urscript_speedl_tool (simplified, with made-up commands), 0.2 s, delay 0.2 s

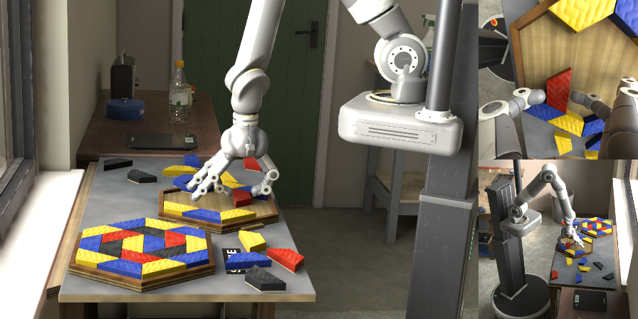R 34 585 1719, 0 100 0, -99 0 -10, 43, tips 0 -34 158, 30 115 165, 0 32 160, -30 123 158. Base. Camera 1465, 1 28 96, 100 -5 0

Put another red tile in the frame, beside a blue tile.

speedl(in_tool([-0.111, -0.022, -0.069, 0.00, 0.00, 0.00]), a=5)
rq_move(183)
set_thumb([0.000, 0.000, 0.000])
set_index([0.000, 0.005, -0.003])
set_middle([0.000, 0.000, 0.000])
set_ring([0.000, 0.005, -0.004])
set_base([0.000, 0.000, 0.00])
